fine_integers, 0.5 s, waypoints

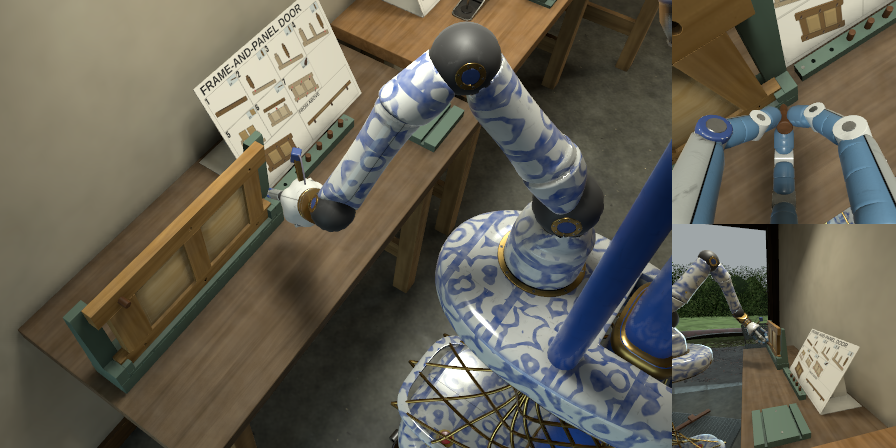R 538 149 185, 66 -27 -71, -70 -55 -45, 7, tips 0 -11 146, 11 6 146, -10 6 146. Base. Camera -23 717 1242, 35 -45 -82, -79 -62 0
53822,14877,18530,-24106,14256,-11512,738,0,-1139,14557,1083,562,14581,-993,576,14569,0,0,0

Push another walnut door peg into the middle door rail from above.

53493,29831,23351,-21428,8043,-16862,1044,0,747,13457,-1401,-728,12795,1381,-909,12699,-5,-1,1
